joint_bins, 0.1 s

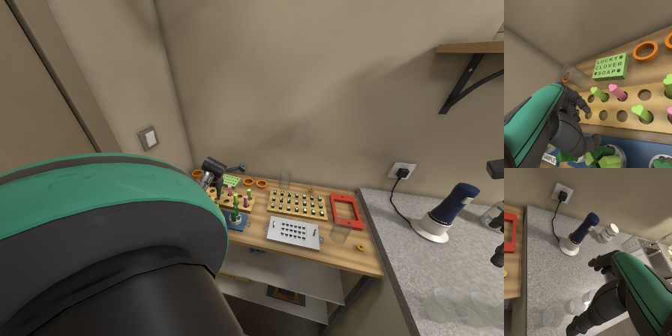R joints 83 36 -75 96 -126 81 -122, 562 -92 300, 0 0 -100, 100 0 0, 96, tips 15 -12 123, 21 106 124, 4 106 125, -13 107 122, -28 104 102. L joints -14 22 39 114 1 -86 37, 288 592 113, -5 4 -100, -38 -93 -2, 25, tips 15 -20 124, 15 -74 126, 6 -44 74, -10 -40 65, -21 -39 59. Torso joints 415. Base. Head 51 34. Camera 59 69 612, 52 64 -57, 78 -63 -1

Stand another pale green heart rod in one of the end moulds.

128 128 128 128 128 128 128 255 128 128 128 128 128 128 128 128 128 128 128 128 128 128 128 146 132 123 110 113 119 149 66 128 128 128 128 128 128 128 128 128 128 128 128 128 128 128 128 128 128 128 128 128
